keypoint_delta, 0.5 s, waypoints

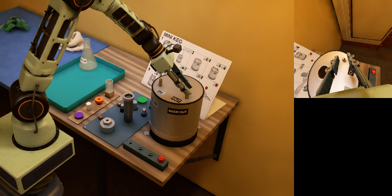R 188 748 1082, 65 75 -10, -15 0 -99, 32. Base. Camera 1813, 3 60 80, 100 -5 0

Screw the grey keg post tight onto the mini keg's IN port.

R453469519497505510465526496 B500500500
